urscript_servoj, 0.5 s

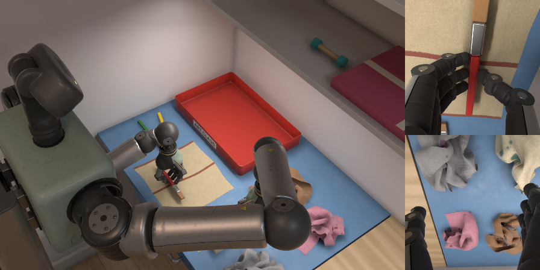R joints 108 45 -119 109 -70 6 62, 499 -254 178, 0 0 -100, 0 100 0, 126, tips 0 -75 145, 23 74 147, 0 74 147, -23 74 147. L joints -2 -8 -6 112 -23 -112 24, 430 133 35, 0 1 -100, -100 5 0, 9, tips 0 15 145, 23 -12 147, 0 -12 147, -23 -12 147. Torso joints 800. Base. Camera -91 -763 1349, 41 55 -73, 81 -59 1
servoj([1.8766, 0.7847, -2.0834, 1.9002, -1.2254, 0.1103, 1.0796]) # right
rq_move(0) # right
set_thumb([0.000, -0.075, 0.145]) # right
set_index([0.023, 0.074, 0.147]) # right
set_middle([0.000, 0.074, 0.147]) # right
set_ring([-0.023, 0.074, 0.147]) # right
servoj([-0.0324, -0.1394, -0.1046, 1.9476, -0.4025, -1.9574, 0.4232]) # left
rq_move(237) # left
set_thumb([0.000, 0.015, 0.145]) # left
set_index([0.023, -0.012, 0.147]) # left
set_middle([0.000, -0.012, 0.147]) # left
set_ring([-0.023, -0.012, 0.147]) # left
set_torso([0.800])
set_base([0.000, 0.000, 0.0000])

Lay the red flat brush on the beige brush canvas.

servoj([-0.0354, -0.1343, -0.0980, 1.9178, -0.4008, -1.9274, 0.4196]) # left
rq_move(255) # left
set_thumb([0.000, 0.006, 0.141]) # left
set_index([0.023, -0.008, 0.145]) # left
set_middle([0.000, -0.007, 0.145]) # left
set_ring([-0.023, -0.007, 0.145]) # left
set_base([0.000, 0.000, -0.0004])
